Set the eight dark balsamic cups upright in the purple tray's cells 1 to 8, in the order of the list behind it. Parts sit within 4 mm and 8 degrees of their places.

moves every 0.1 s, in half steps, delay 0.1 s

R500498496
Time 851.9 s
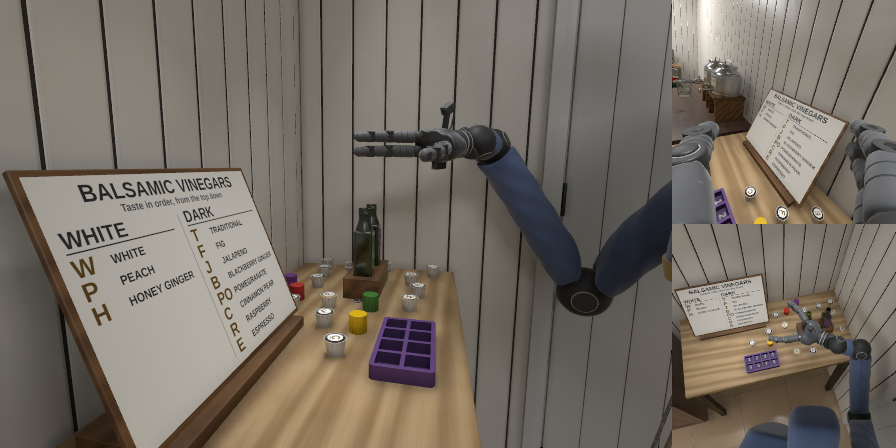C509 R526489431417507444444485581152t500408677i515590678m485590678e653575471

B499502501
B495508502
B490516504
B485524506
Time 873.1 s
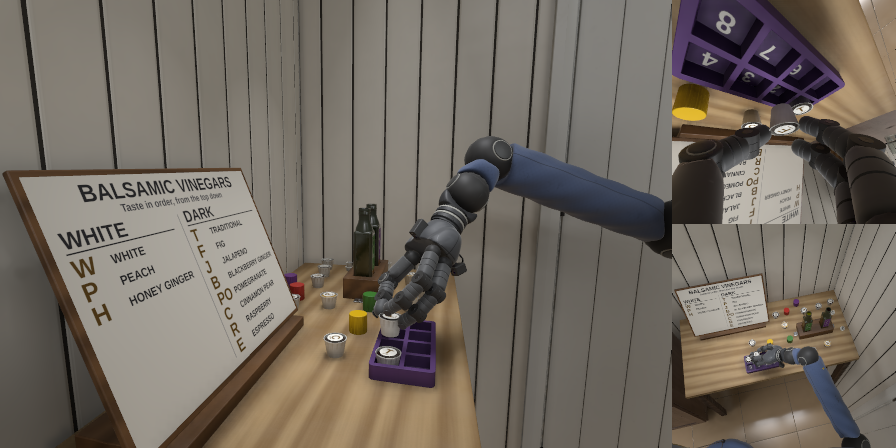C509 R522554396441567456541478412029t500473677i515527679m485521677e674529437

R498534496t500505499m500499500
R497536495t500506498i500491498
R499532494
R500518496i500492498
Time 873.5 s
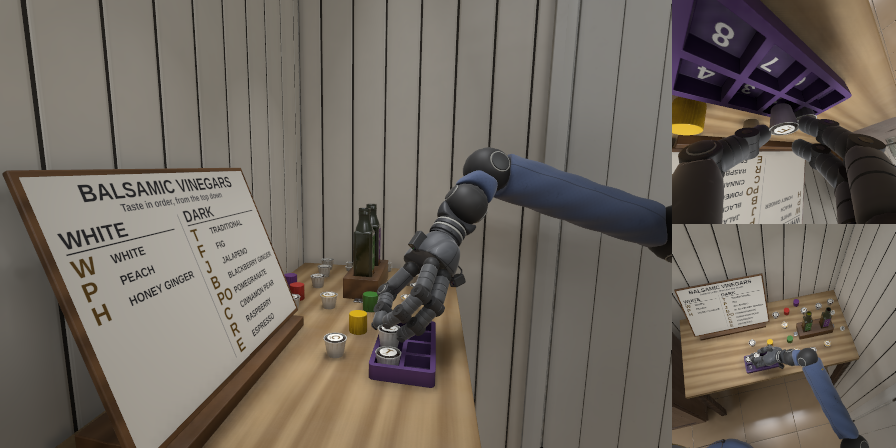C509 R521560395441567456542478412028t500473677i515526678m485521677e675532435

hold
hold
R499496498t500504499i500494498
Rt500501500i500498500
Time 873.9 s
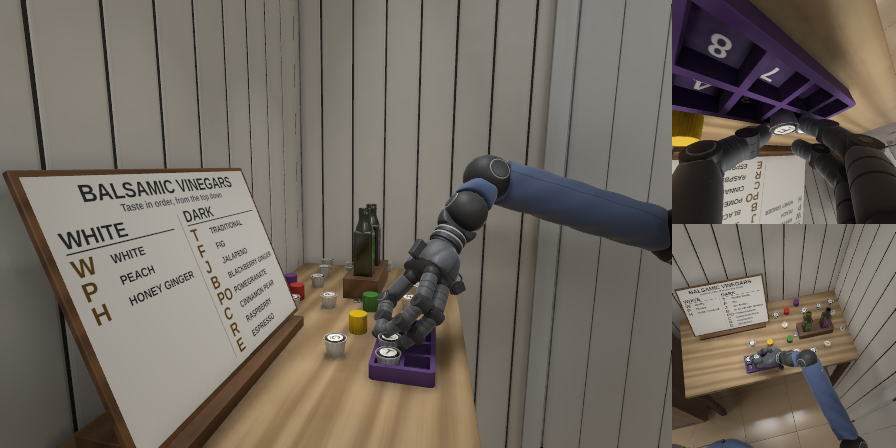C509 R521563395441567456541478412028t500473676i515526679m485520677e676533434

R499494498t500499500i500501500m500501500
Rt500498500i500502500m500503500
R500494496t500497500i500503500m500504500
Rt500497500i500503500m500504500
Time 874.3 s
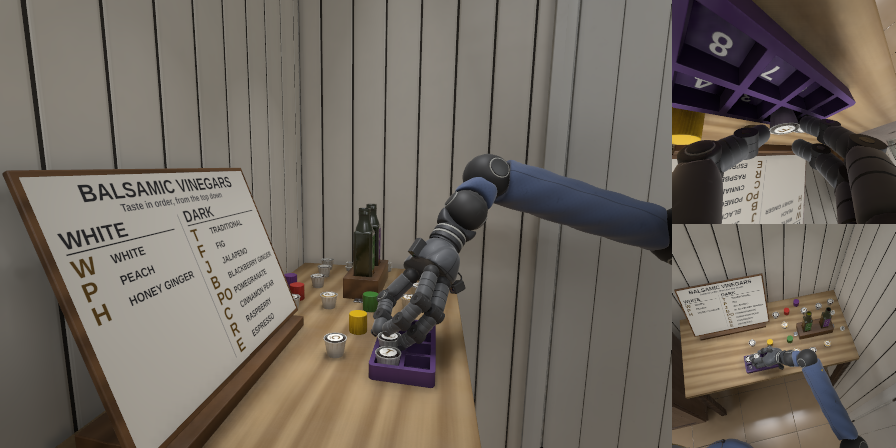C509 R521562395441567456541478412031t500471677i515529679m485522677e676533434

Rm500505501
Rm500505501
R500494500t500497500i500502499m500507501
R497476506501504497500t500495500i500505499m500509501
R491460516501510493500t500495500
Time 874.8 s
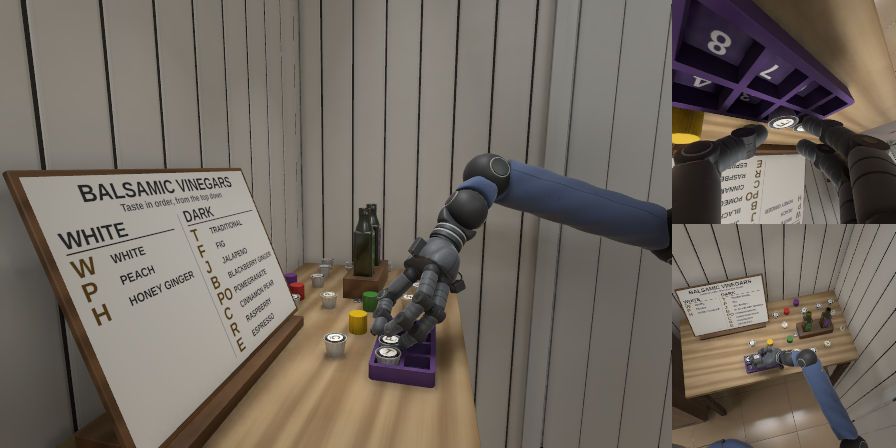C509 R521562395441567456541478412039t500468677i515531679m485528678e676533434

R479462532501518486500i500503500e466462525
R469474548501526481500e460440535
R466484559502532478500e459432538
R467490561503534480500e460430535
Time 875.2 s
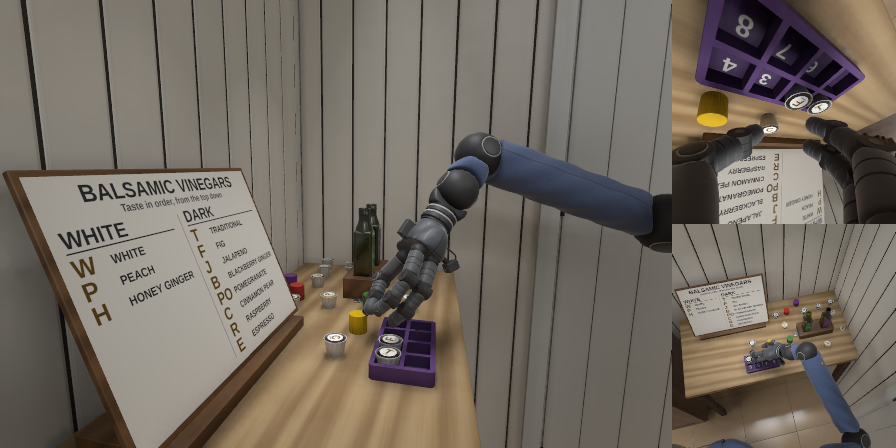C509 R517555403442573464527475407049t500464677i515535678m485535678e669524440

R466494559504534482500e459436529
R466494559504534482500e455434526
R466496559504534482500e453436523
R466496559505536484500e451436519
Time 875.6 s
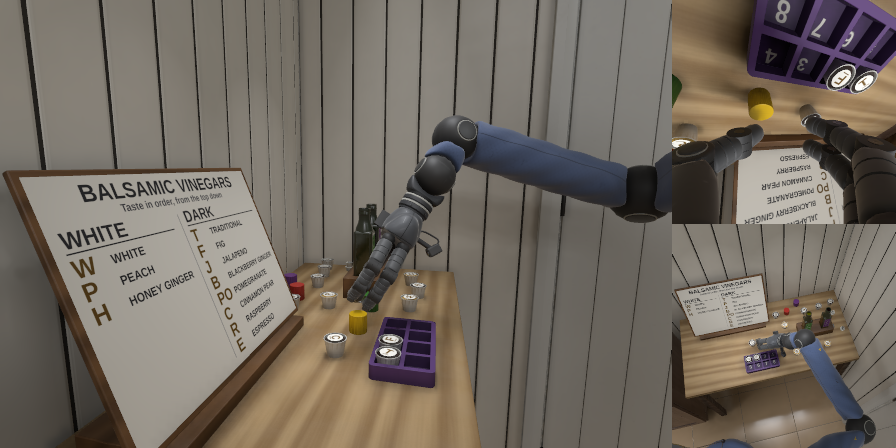C509 R510555417446581479499474403049t500463677i515535678m485535678e660510447

R463494558506536485500e450440516
R462494557507536487500e449438514
R462496557508536489500e447438511
R462496557506536490500e442438506
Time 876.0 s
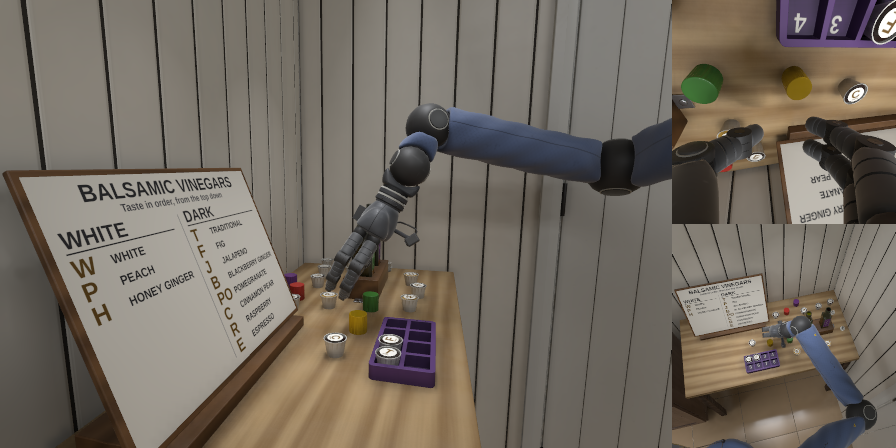C509 R502555431452587495471478407049t500463677i515535678m485535678e648496450

R461496555507538492500e440442503
R461496555508538493500e438442499
R461496555508538493500e435456494
R461494555508536493500e431458490
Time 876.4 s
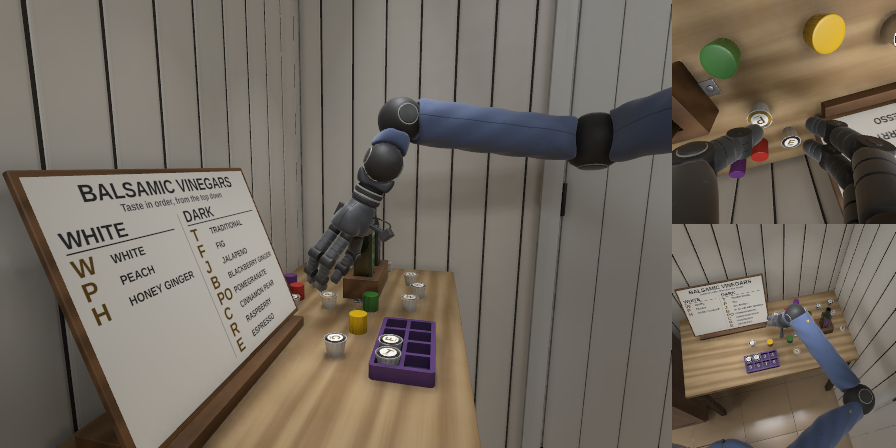C509 R494555445458590511445485418049t500463677i515535678m485535678e636483452

R461498555511536494500e429458486
R461496555512538496500e430464483
R463496554511538499500e427474478
R466496555512538501500e431466478
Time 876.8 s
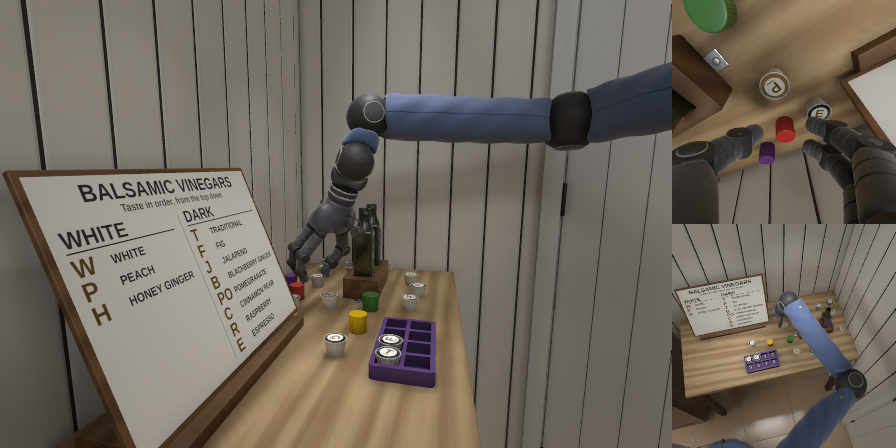C509 R486554458467591526424491436049t500463677i515535678m485535678e621473449

R470496557513536502500e435472476
R473498560514536501500e436490473
R481498562514536501500
R487498564514536504500
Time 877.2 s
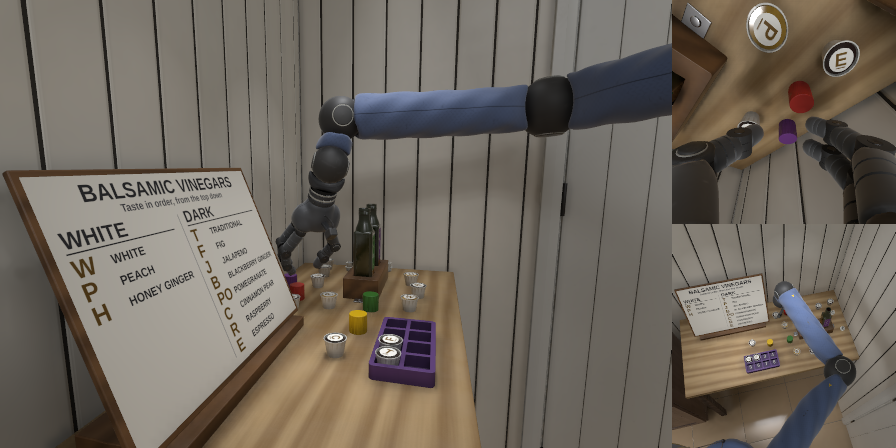C509 R479554472476588542409495459049t500463677i515535678m485535678e607467444

R496500564515536506500
R502500563516534505500
R510502561517534507500
R517502561518534508500
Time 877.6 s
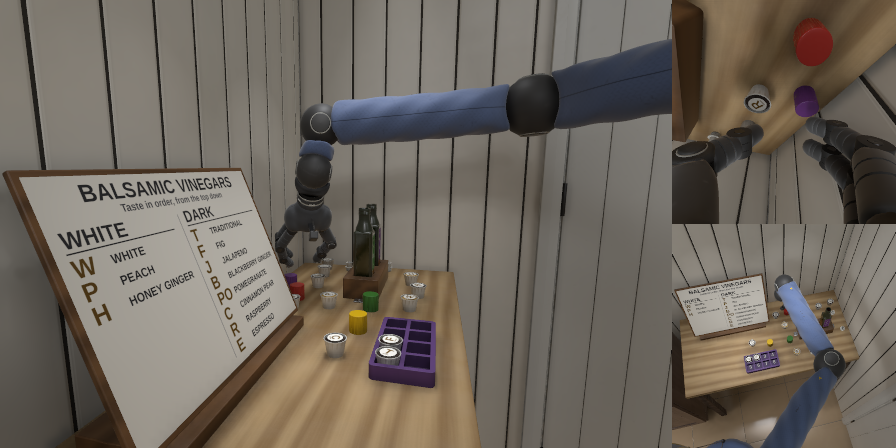C509 R478554488487583555401495484049t500463677i515535678m485535678e597468440

R527506558518534508500
R536508553518532508500
R540510544519530510500e492520493
R542508536518526508500e495516496
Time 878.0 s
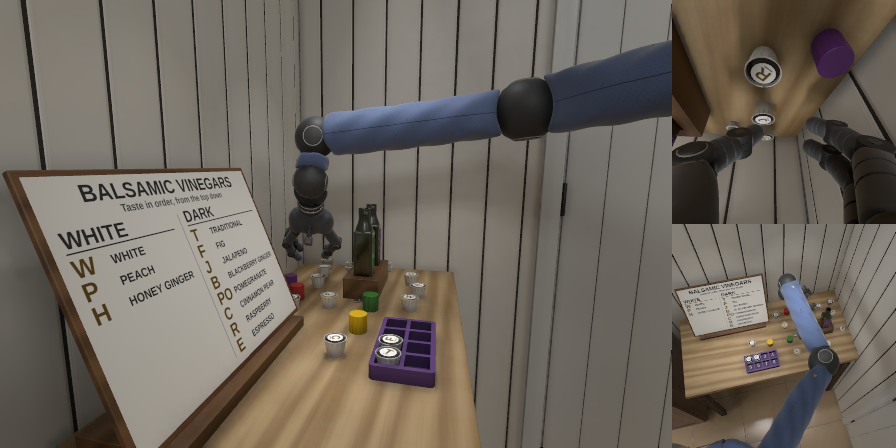C509 R484555502497574567401489509049t500463677i515535678m485535678e594470437

R535506522515520506500
R525504512509512504500
R511502503505506502500
hold
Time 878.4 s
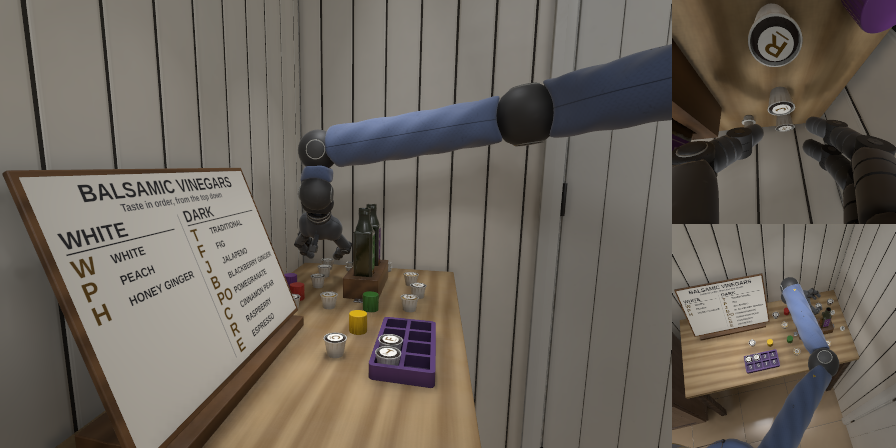C509 R492557508504567574404482522049t500463677i515535678m485535678e594472437

hold
R500496496500500500500
hold
hold
R502512499
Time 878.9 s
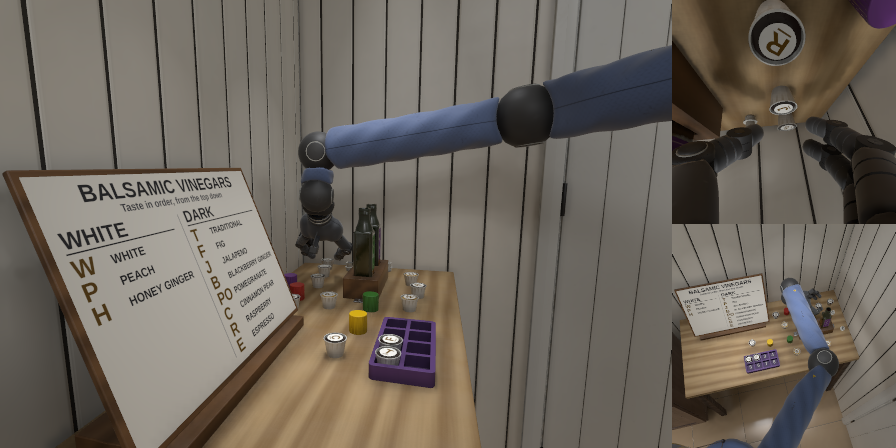C509 R492557509505567574404481523049t500463677i515535678m485535678e594473437

R501526502
R499530503
R498524501
R501514497
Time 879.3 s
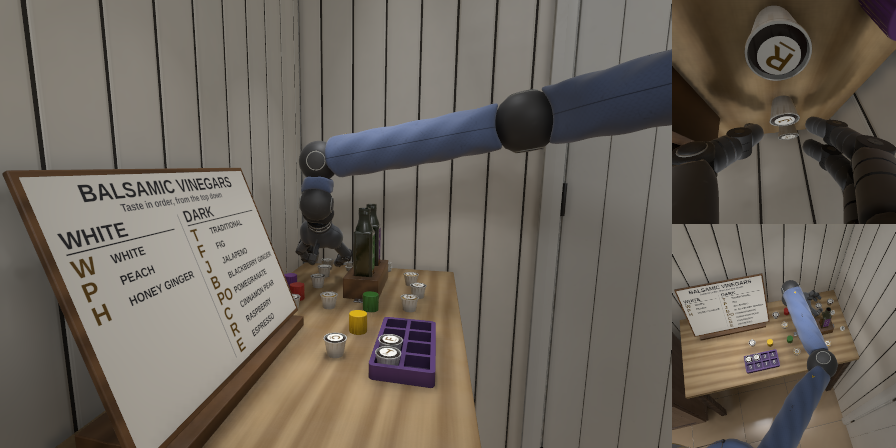C509 R492562510505567574404482523049t500463677i515535678m485535678e593475436

hold
hold
hold
hold
R499500498t500508500i500491500m500491500
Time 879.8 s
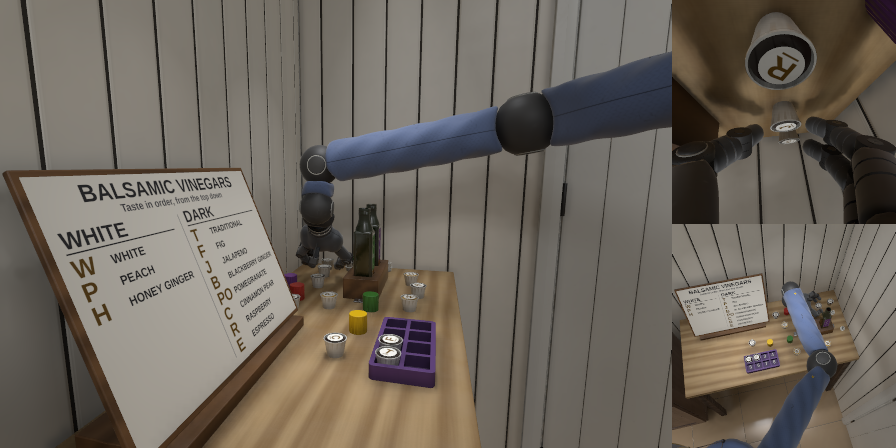C509 R492564510505567574404481523049t500463677i515535678m485535678e593477436

R500504500t500502500i500498500m500498500
Rt500505499i500496499m500496499
R501498497t500505500i500495500m500494500
Rt500505500i500495500m500495500
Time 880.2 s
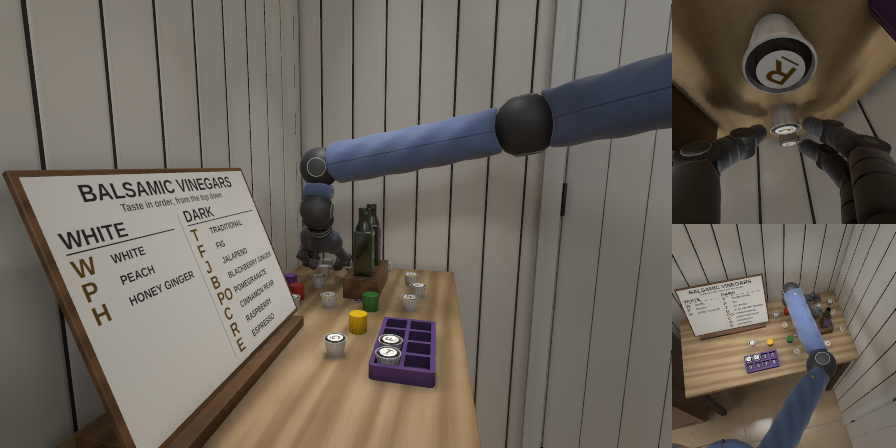C509 R492565510505567574404481523041t500467677i515531678m485531678e593477436

Rt500504500m500496500
Rt500501500i500499500m500499500
Rt500503499i500497499m500498499
Rt500506498i500495498m500496498
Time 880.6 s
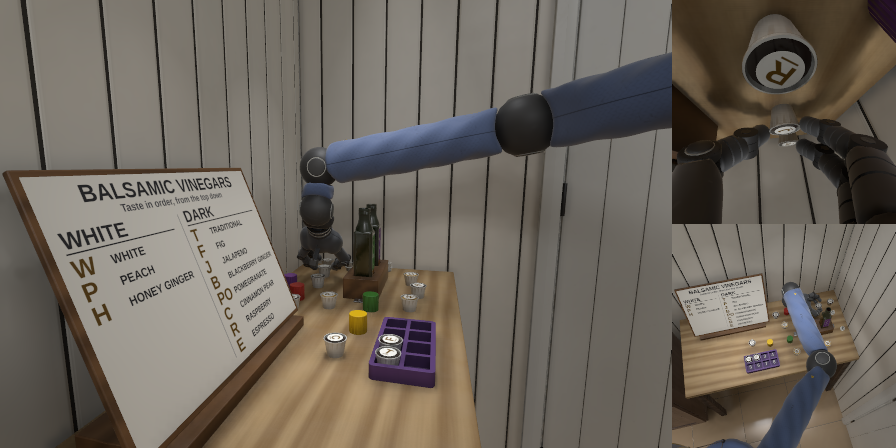C509 R492565510505567574404481523033t500472677i515528678m485526678e593477436

R501492497t500507498i500494498m500495498
R501472497t500507498i500494498m500495499
R501448497497496499500m500497500
R501426497490484494500i500493498
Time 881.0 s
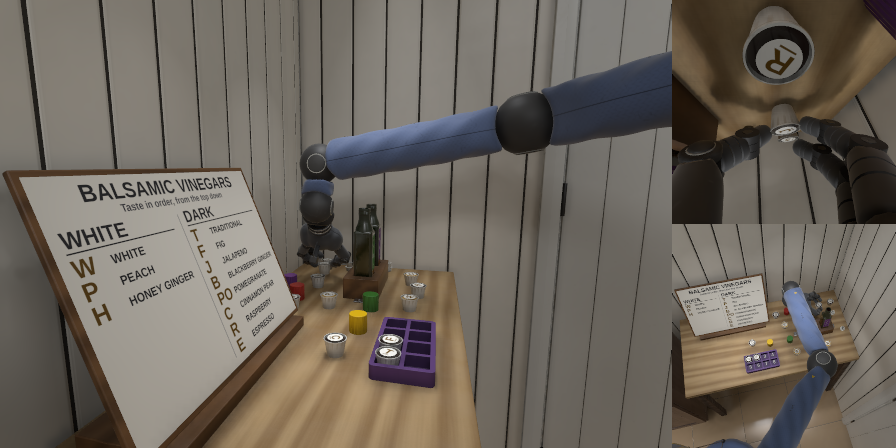C509 R492562510505567574404482523028t500474676i515528678m485521676e594476436

R502416499484474491500i500492498m500499500e533442523
R503410501481470490500e537438523
R500410496482470492500
R497412486482468492500
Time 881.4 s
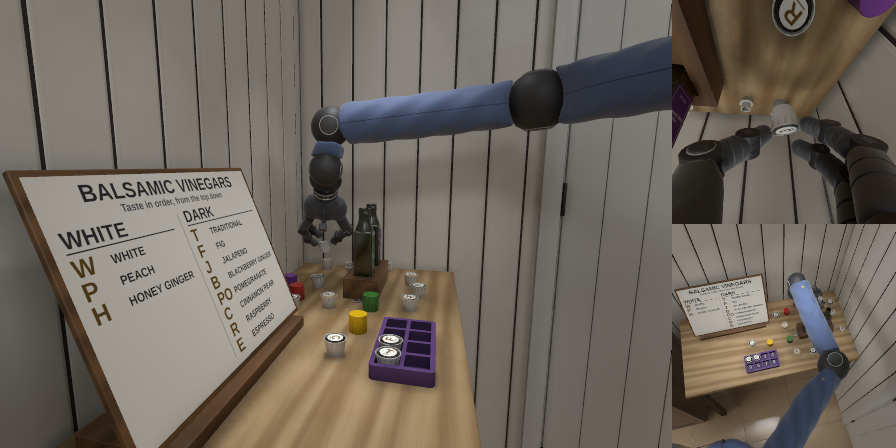C509 R492544510496575566401489506027t500474676i515528678m485520676e601465442

R498420471482466492500e534444516
R497434452485466492500e529432512
R497450436485466494500e528434510
R495470423485466494500e529450507
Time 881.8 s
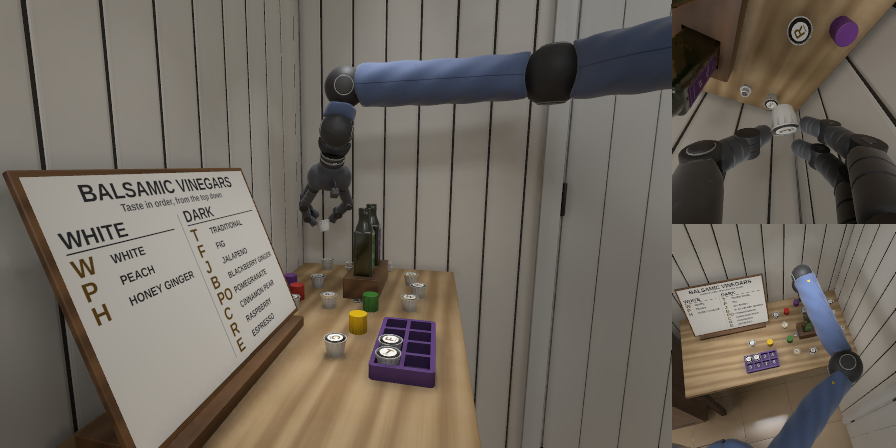C509 R491530502485582555402494481027t500474676i515528678m485520676e610451446

R496484418486466496500e529458507
R496494416485466497500e529474507
R496498416485464497500e533494510
R496498416487464498500e531506511
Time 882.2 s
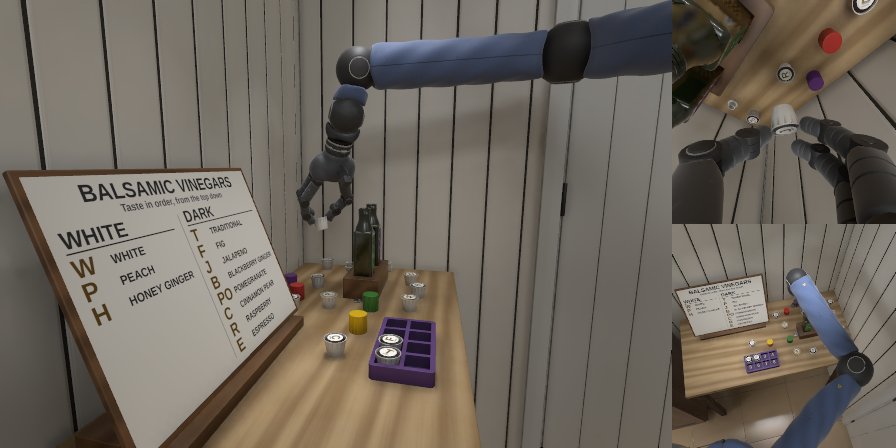C509 R490527485475587541410494458027t500474676i515528678m485520676e618441447

R496498413488464499500e526512511
R498500412489464501500e533512511
R499498414488464502500
R506498415488462504500
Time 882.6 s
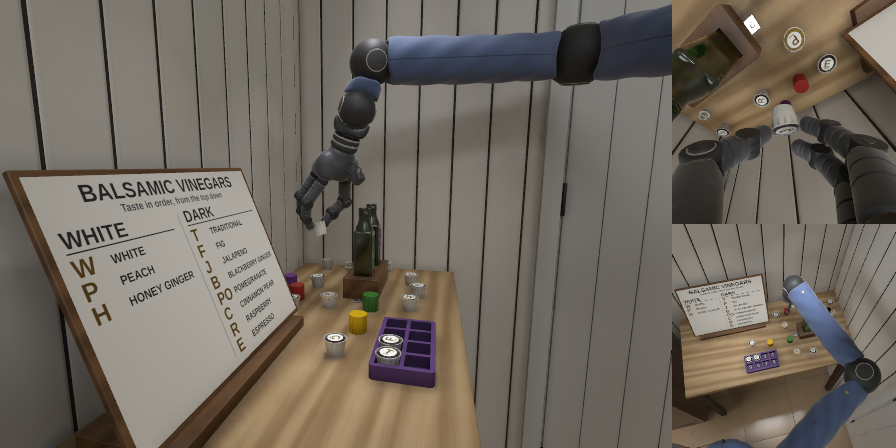C509 R489527467466590527424490435027t500474676i515528678m485520676e625441450

R516498416491462505500e547530515
R527498419491464505500e557536517
R533498423492464507500e559532516
R542500427491464509500e568528516
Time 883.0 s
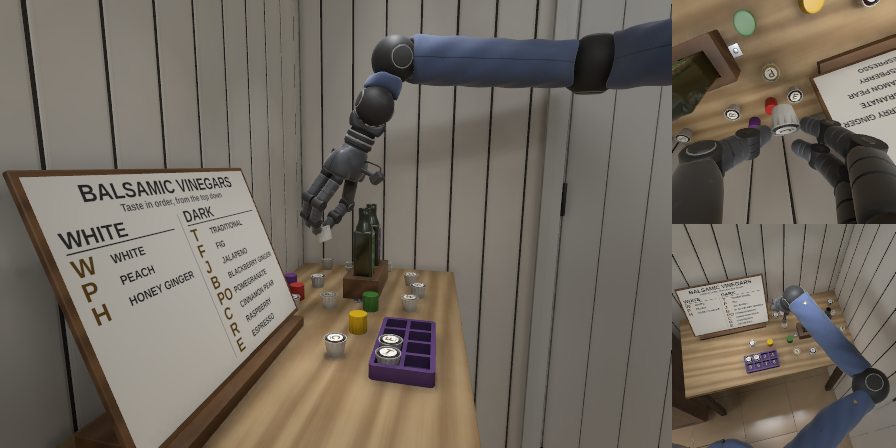C509 R493527449457590511445484418027t500474676i515528678m485520676e634445453

R549500430491462509500
R554500432492462511500
R557500433495464512500
R556500436495464512500
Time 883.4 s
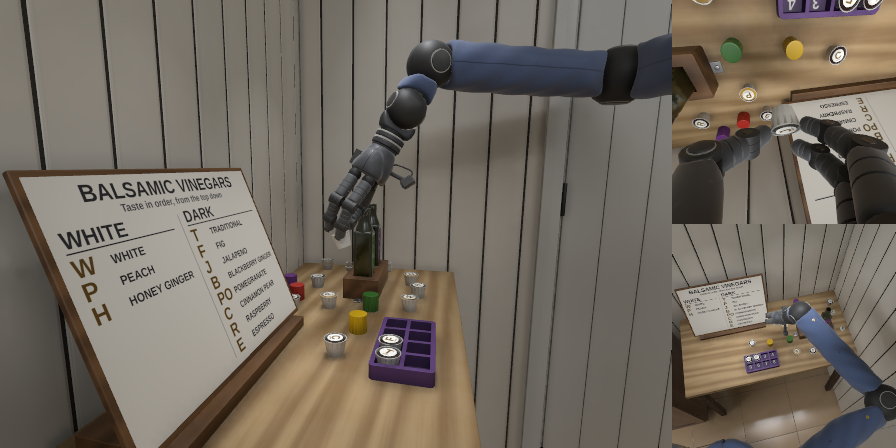C509 R503527434450586495470478407027t500474676i515528678m485520676e650450456

R556502436493464513500e579524503
R554508437494466515500
R554516437495466516500
R548532442496466518500
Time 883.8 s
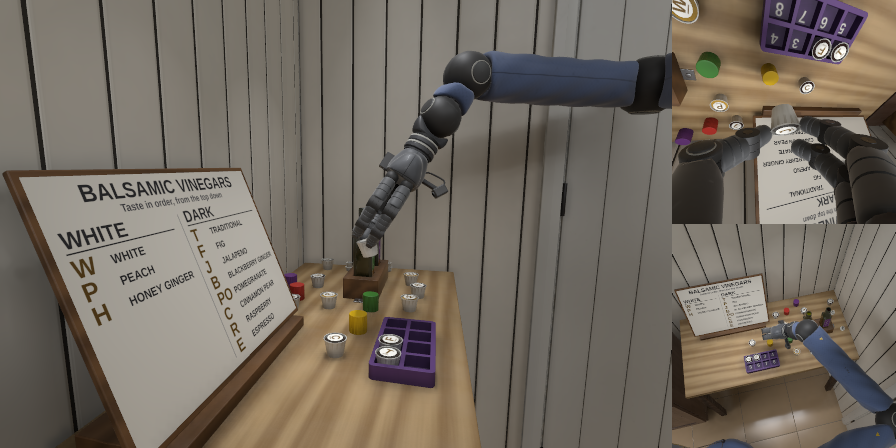C509 R515528420445581480497474404027t500474676i515528678m485520676e667455456

R540550449496466518500
R529566457495468521500
R520574466495468521500e539558492
R514576476497470520500e526552493
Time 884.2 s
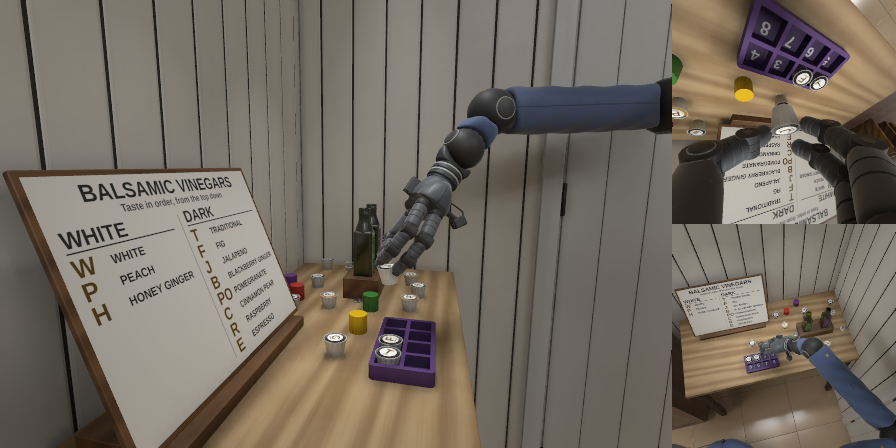C509 R523540410441572464525474407027t500474676i515528678m485520676e680465455

R509568484499476519500e521546493
R507554487497482515500e515540494
R503532489499488512500e507524496
R502516495501494506500
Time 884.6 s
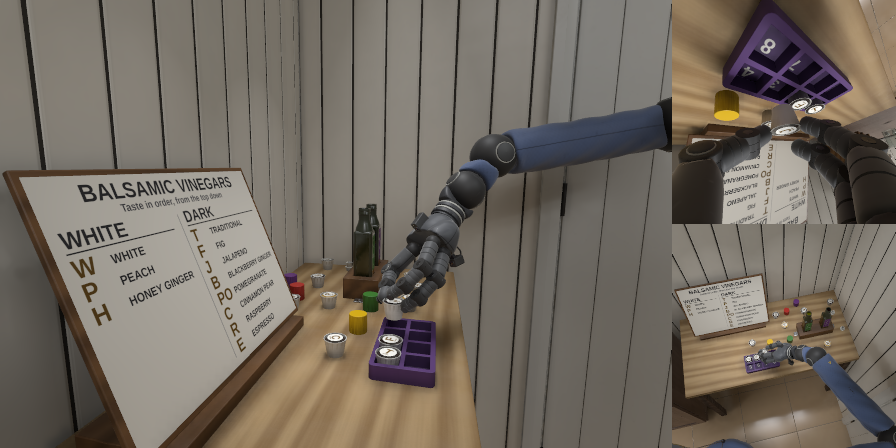C509 R524553407440564453543477413027t500474676i515528678m485520676e684475454

hold
hold
R498496496
hold
hold
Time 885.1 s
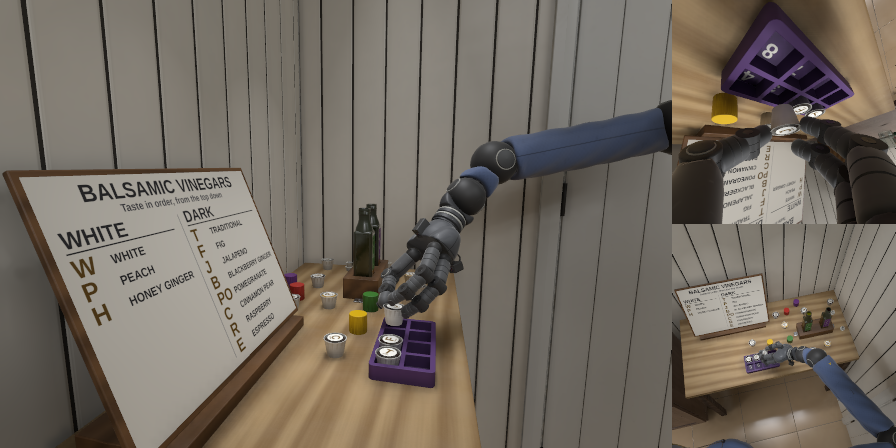C509 R524554406439564452545478413027t500474676i515528678m485520676e684476454

R501516497
R501534497
R500538496
R500530496
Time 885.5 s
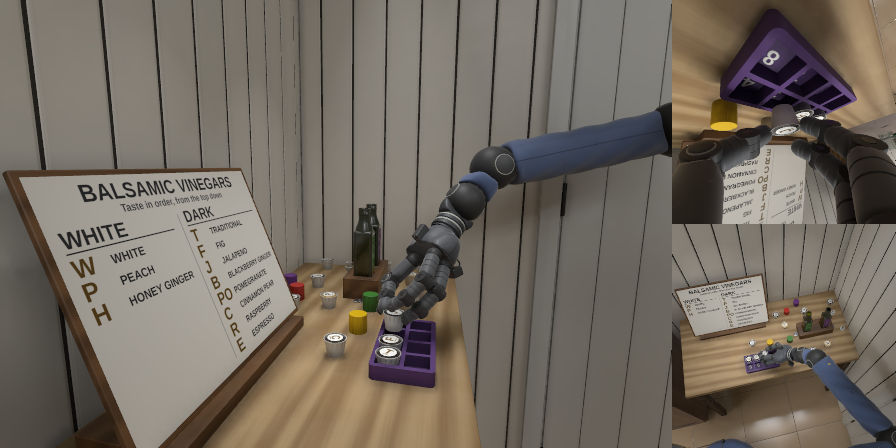C509 R524558406439564452545478414027t500474676i515528678m485520676e683478454

R501516497
hold
R499498498
hold
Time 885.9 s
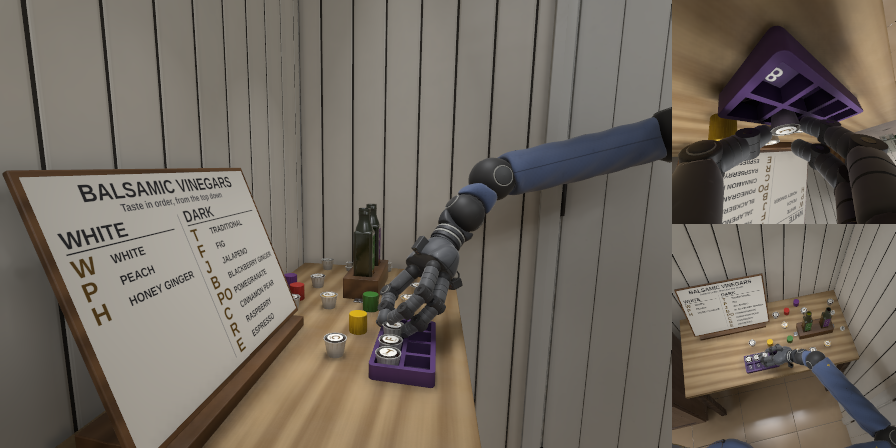C509 R524563406439564452545478413027t500474676i515528678m485520676e683480453

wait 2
R501496497t500503499i500495499
R501494497t500499500i500499500
Rt500498500i500502500m500502500
R499494498t500497500i500503500m500503500
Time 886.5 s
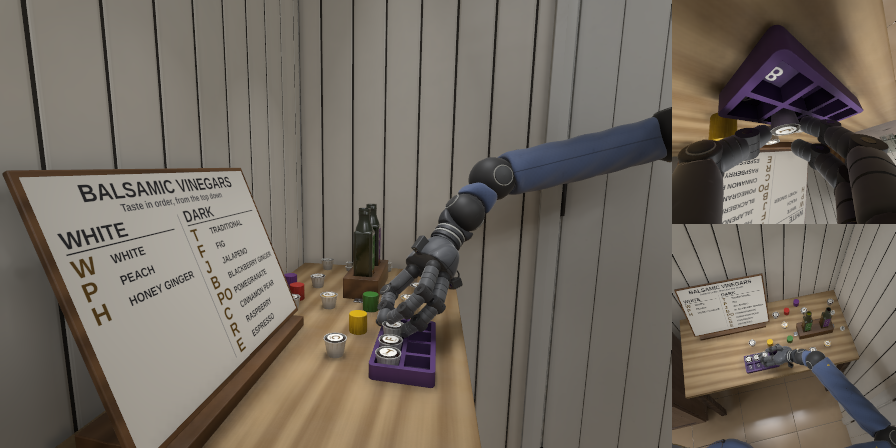C509 R524563406439564452545478413029t500473676i515528678m485520676e683480453

Ri500503500m500504500
R501496497
Rt500498500i500499500m500506501
Ri500499500m500506501
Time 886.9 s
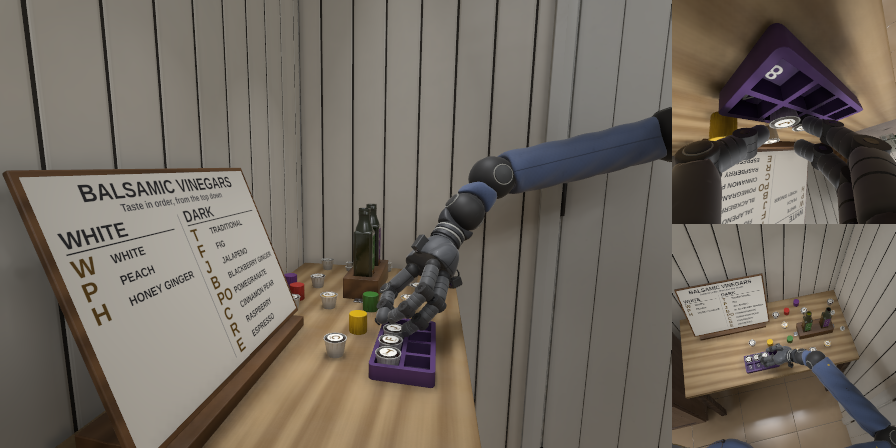C509 R524562406439564452545478413034t500471676i515531678m485524676e683480453

R500494500t500495501i500502500m500509502
R503476505500504500500t500494501i500505500m500508501
R509460516499510498500
R520462537501522497500
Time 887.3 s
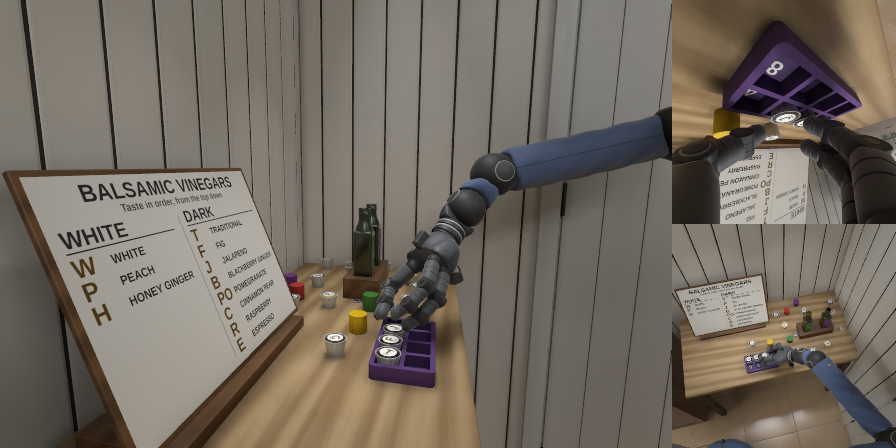C509 R525559408438564454543478412045t500466677i515533678m485533678e684479453

R529472557501530497500t500498500m500502500e561482492
R534484571503536496500e567484489
R534492571503536496500e563494486
R533496569503536496500e556498486
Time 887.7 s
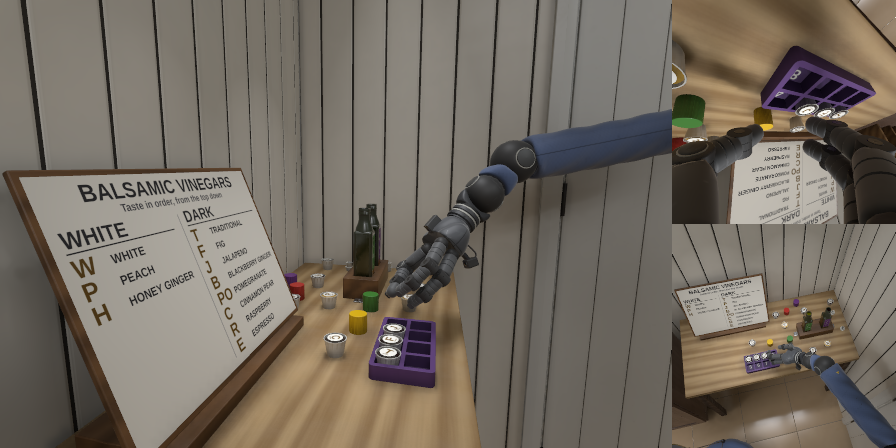C509 R531554421431566469521478405049t500463677i515535678m485535678e695475452

R533498569503536496500e550494487
R533498569503536496500e548490488
R534496571503538496500
R532496571503538496500
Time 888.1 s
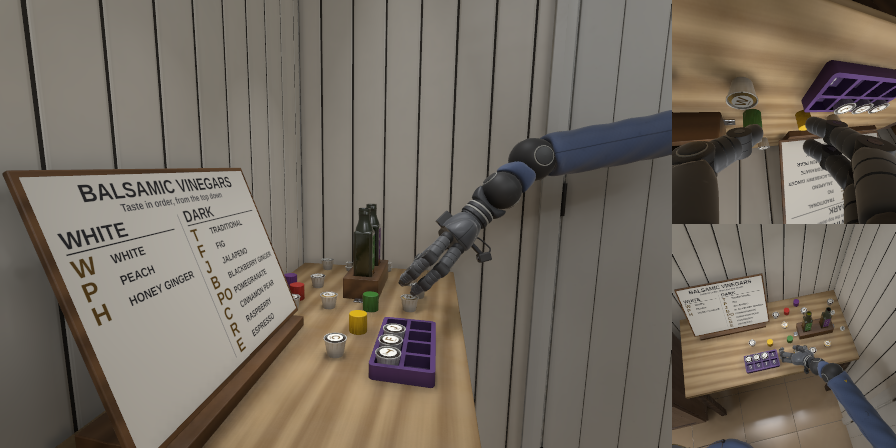C509 R538554438427568489494478403050t500463677i515535678m485535678e706474449

R531498570503536496500
R530500568503536496500
R531502570504536498500
R530502563504534498500
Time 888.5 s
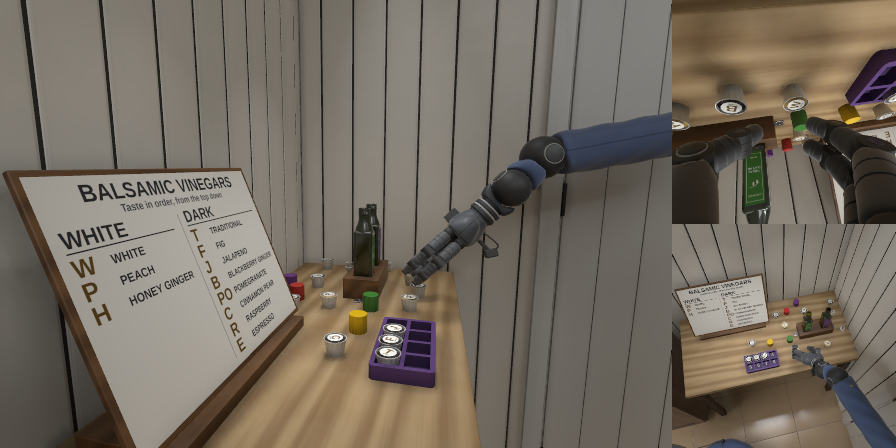C509 R545555454429570510467480408050t500463677i515535678m485535678e713473447

R525504555503530496500e508496498
R516506539503522496500e498494501
R511504524504514498500
R506502511502508499500
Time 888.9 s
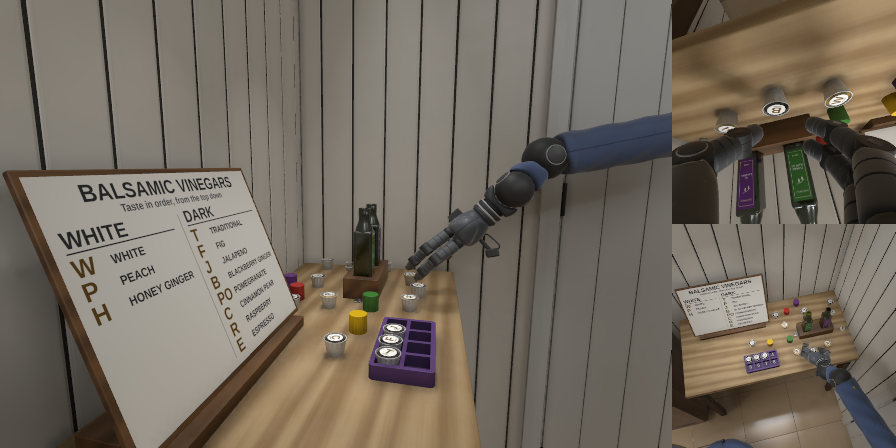C509 R550556466433570524450482416050t500463677i515535678m485535678e715472446

hold
hold
hold
hold
R497512499
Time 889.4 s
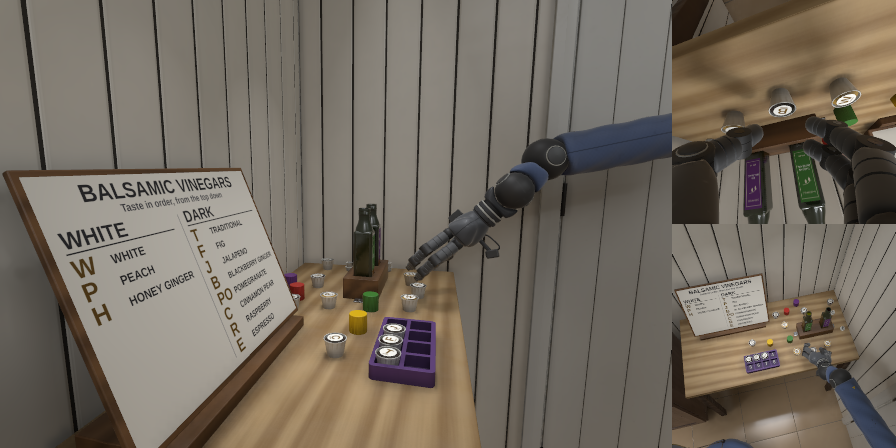C509 R551557467434571526448482417050t500463677i515535678m485535678e715472446

R496526500
R495530498
R496526497
R499514498
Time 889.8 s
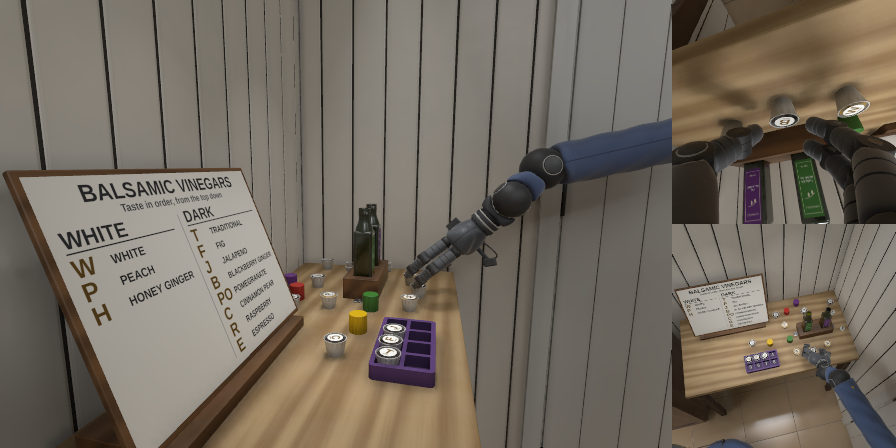C509 R550563467434571526448482417050t500463677i515535678m485535678e714474446

hold
hold
hold
R496500497t500505500i500496500m500496500
R495504498t500508500i500493500m500493500
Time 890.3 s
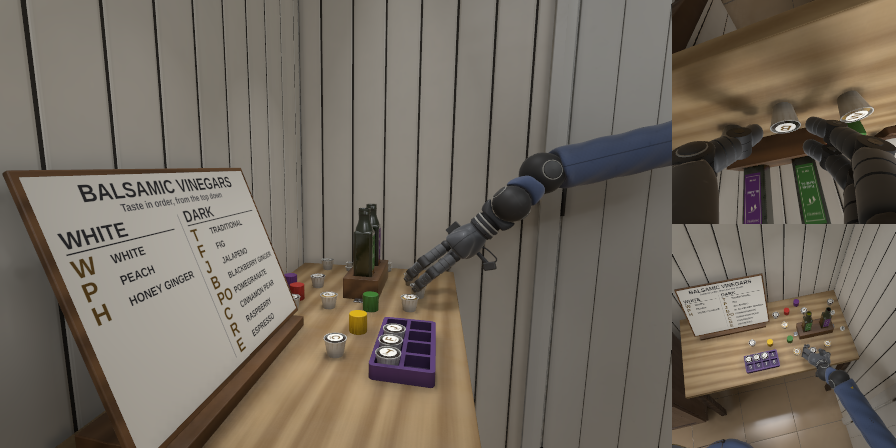C509 R550564467434571526448482417050t500463677i515535678m485535678e713475446

Rt500504499i500497499m500497499
Rt500503500i500497500m500497500
Rt500505500i500495500m500495500
Rt500504500i500496500m500496500
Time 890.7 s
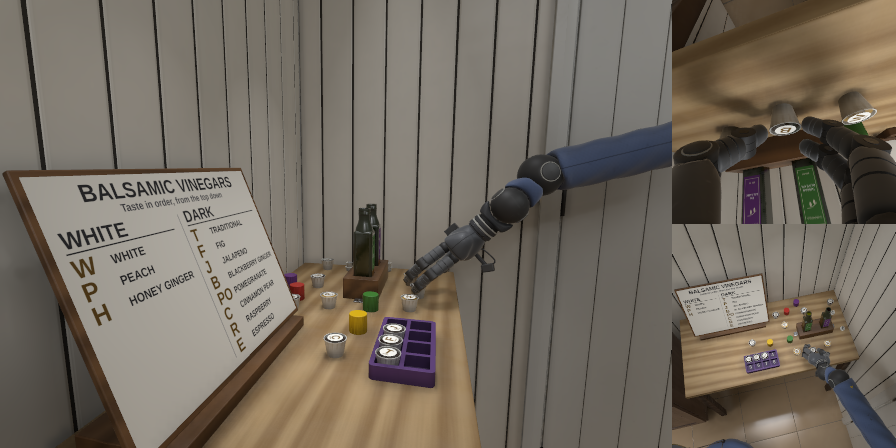C509 R549565467434571526448482417039t500469676i515531678m485531678e713476446

Rt500505500i500495500m500495500
Rt500501500i500499500m500499500
Rt500504498i500497499m500498499
R501494497t500507498i500495499m500497499
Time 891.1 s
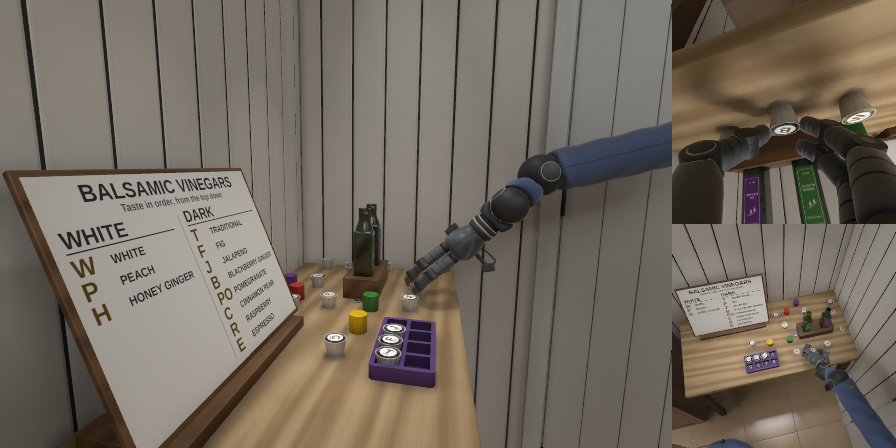C509 R550565467434571526448482417032t500472677i515528678m485526678e713476446

R500474496i500494498
R496454493500496500500t500507498i500492498m500496499
R491442480500482500500i500491498
R485442465498470501500
